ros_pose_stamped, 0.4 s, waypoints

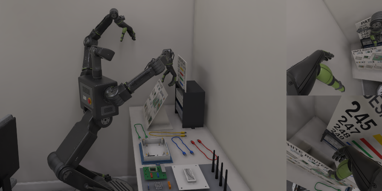R 530 -109 291, -43 24 -87, 76 -43 -49, 41, tips 14 19 125, 21 75 125, 4 75 125, -12 76 122, -28 78 109. L 385 184 594, 0 0 -100, -100 0 0, 96, tips 15 12 123, 21 -106 124, 4 -106 125, -13 -107 122, -28 -104 102. Base. Camera -813 -1777 905, 53 78 -32, 82 -57 -2
right_pose: {position: {x: 0.5302, y: -0.1089, z: 0.2912}, orientation: {x: -0.835, y: -0.490, z: 0.129, w: 0.217}}
right_gripper: {position: 0.0414}
right_thumb: {thumb_x: 0.0145, thumb_y: 0.0188, thumb_z: 0.1246}
right_index: {index_x: 0.0210, index_y: 0.0750, index_z: 0.1254}
right_middle: {middle_x: 0.0041, middle_y: 0.0754, middle_z: 0.1251}
right_ring: {ring_x: -0.0124, ring_y: 0.0758, ring_z: 0.1218}
right_little: {little_x: -0.0276, little_y: 0.0777, little_z: 0.1094}
left_pose: {position: {x: 0.3846, y: 0.1844, z: 0.5937}, orientation: {x: 0.707, y: -0.707, z: 0.000, w: 0.001}}
left_gripper: {position: 0.0960}
left_thumb: {thumb_x: 0.0150, thumb_y: 0.0120, thumb_z: 0.1231}
left_index: {index_x: 0.0211, index_y: -0.1056, index_z: 0.1242}
left_middle: {middle_x: 0.0040, middle_y: -0.1062, middle_z: 0.1253}
left_ring: {ring_x: -0.0125, ring_y: -0.1069, ring_z: 0.1215}
left_little: {little_x: -0.0281, little_y: -0.1044, little_z: 0.1022}
base: {forward: 0.0000, left: 0.0000, turn_left: 0.000}

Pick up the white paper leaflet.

right_pose: {position: {x: 0.5083, y: -0.0945, z: 0.2428}, orientation: {x: -0.837, y: -0.486, z: 0.128, w: 0.217}}
right_gripper: {position: 0.0417}
right_thumb: {thumb_x: 0.0145, thumb_y: 0.0184, thumb_z: 0.1245}
right_index: {index_x: 0.0209, index_y: 0.0752, index_z: 0.1254}
right_ring: {ring_x: -0.0124, ring_y: 0.0762, ring_z: 0.1217}
right_little: {little_x: -0.0273, little_y: 0.0779, little_z: 0.1092}
left_pose: {position: {x: 0.3846, y: 0.1845, z: 0.5937}, orientation: {x: 0.707, y: -0.707, z: 0.000, w: 0.001}}
